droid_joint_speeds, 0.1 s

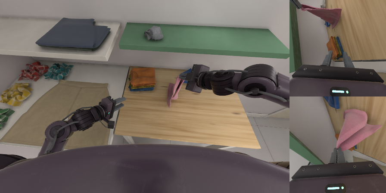R joints 89 84 -96 137 -36 -25 45, 492 -192 262, 71 32 -62, -70 25 -67, 2. L joints -33 24 8 137 -47 -25 122, 398 120 162, 65 -57 -50, -38 33 -86, 35. Torso joints 769. Base. Head 0 58. Camera 122 -1 665, 53 0 -85, 0 -100 0

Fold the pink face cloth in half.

[0.00, 0.00, 0.00, 0.00, 0.00, 0.00, 0.00, 0.99, 0.00, 0.00, 0.00, 0.00, 0.00, 0.00, 0.00, 0.68, 0.000, 0.000, 0.000, 0.00, 0.00, 0.00]
